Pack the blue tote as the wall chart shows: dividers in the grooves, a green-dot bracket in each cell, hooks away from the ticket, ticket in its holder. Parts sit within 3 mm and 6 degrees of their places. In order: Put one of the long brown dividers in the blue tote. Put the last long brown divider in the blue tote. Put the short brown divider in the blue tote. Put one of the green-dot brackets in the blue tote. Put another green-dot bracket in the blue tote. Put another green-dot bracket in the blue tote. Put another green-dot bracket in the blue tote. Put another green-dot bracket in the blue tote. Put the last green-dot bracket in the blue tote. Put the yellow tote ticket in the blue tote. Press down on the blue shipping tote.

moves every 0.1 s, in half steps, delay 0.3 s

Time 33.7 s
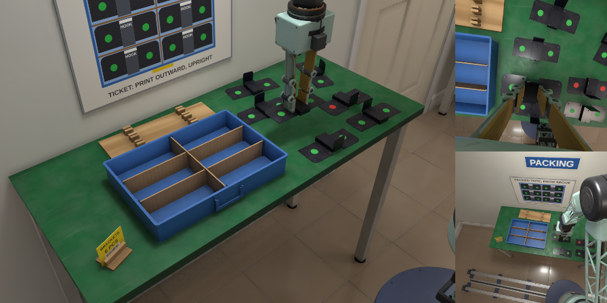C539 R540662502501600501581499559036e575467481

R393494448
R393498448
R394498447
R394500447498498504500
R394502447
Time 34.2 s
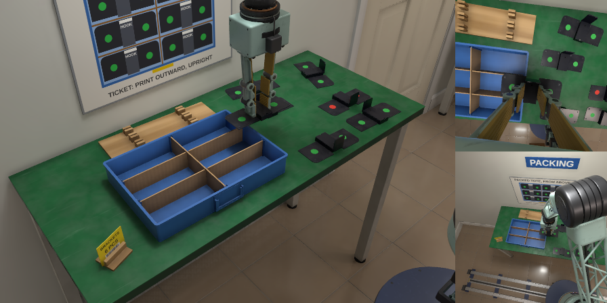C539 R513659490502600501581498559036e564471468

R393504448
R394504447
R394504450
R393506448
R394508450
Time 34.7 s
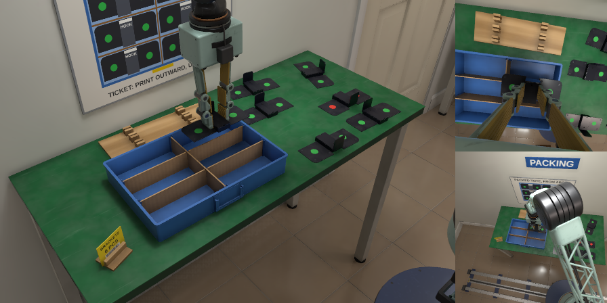C539 R486659477502600501580498560036e551479458

R396512448
R400516450499498506500
R410524457
R428530466
R459532482
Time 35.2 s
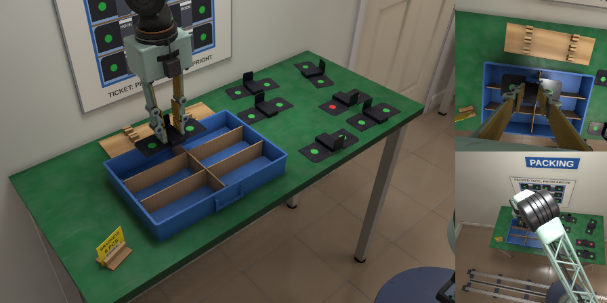C539 R459661464502600501580498560036e538492450

R484530493
R499518498
R503508500
R501500502498500501500
hold
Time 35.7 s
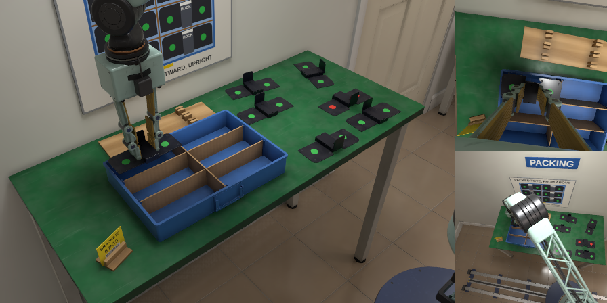C539 R449668460501600501580499561036e532500447

R500500500
R500502500
R500514500
R498528501
R498540501
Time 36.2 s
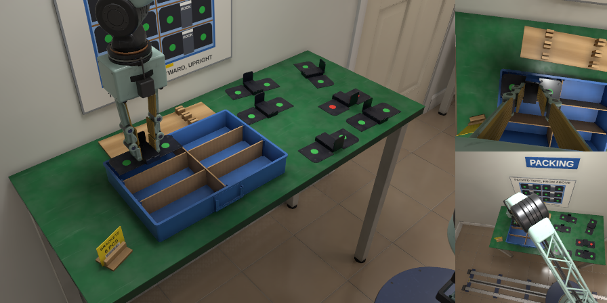C539 R449668460500600500580500561036e532500447

R500544500
R500546500
R500544500
R500538500
R500526500
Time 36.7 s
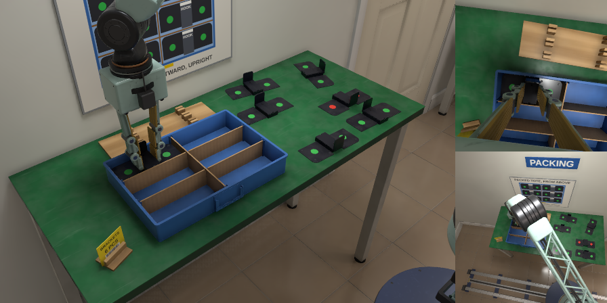C539 R449677460500600500580500561036e528506448

R500510500
hold
hold
R500502500500502500524
hold
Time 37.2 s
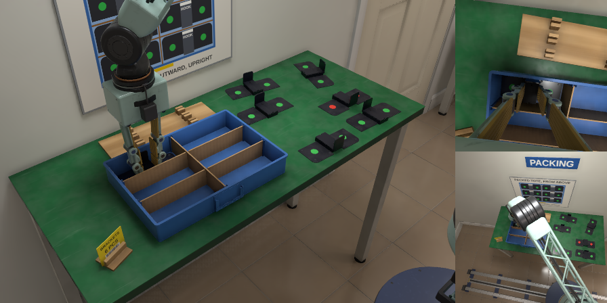C539 R449683460500600500580500561036e526510448

hold
hold
hold
hold
R502490499
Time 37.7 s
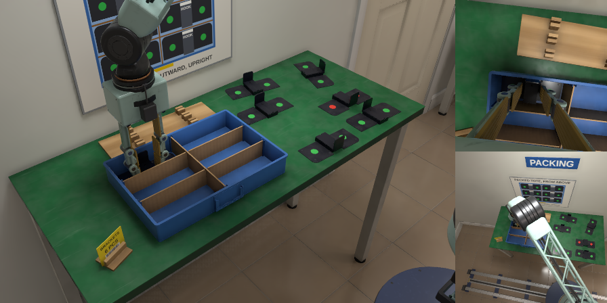C539 R449683460500600500580500560060e526510448

R502470499
R500444500
R498424501
R514424514
R539434535
R561454556
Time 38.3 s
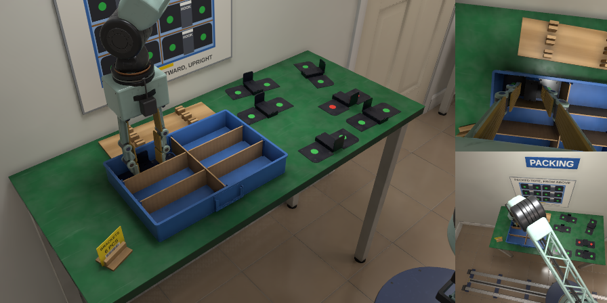C539 R449675460499600500580500560060e530503448

R573470570
R578484573
R581490576500502497500
R582492575
R581496576
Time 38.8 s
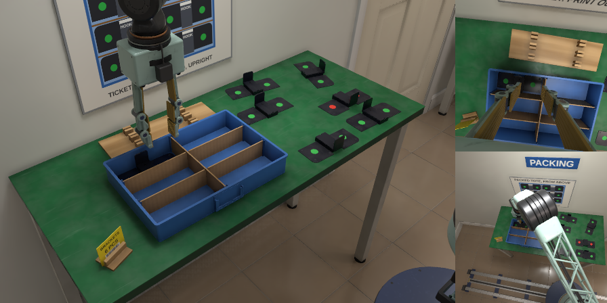C539 R462662472499600500580501560060e542489456

R581498576500502497500
R581500576
R582498575502502496500
R581500573
R581502573
